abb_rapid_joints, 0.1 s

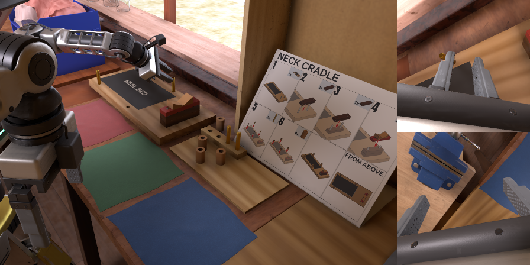R joints 140 46 -100 117 -48 98 -109, 302 -159 1156, 0 0 -100, 0 100 0, 110. L joints 91 115 -88 126 -131 67 22, 341 574 1018, 54 52 -66, 20 -84 -50, 28. Torso joints 390. Base. Camera 520 -501 1517, -6 83 -56, 100 8 1
T_ROB_R: MoveAbsJ [140.1,45.7,-100.5,116.8,-47.5,97.9,-109.2], vmax, fine, tool0;
T_ROB_R: g_MoveTo 110.0;
T_ROB_L: MoveAbsJ [90.7,114.7,-87.7,125.8,-130.8,66.8,21.5], vmax, fine, tool0;
T_ROB_L: g_MoveTo 28.0;
Set_torso [390.0];
Set_base [0.0,0.0,0.0];

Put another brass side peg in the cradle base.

T_ROB_L: MoveAbsJ [89.1,112.1,-84.4,125.7,-128.7,69.5,13.3], vmax, fine, tool0;
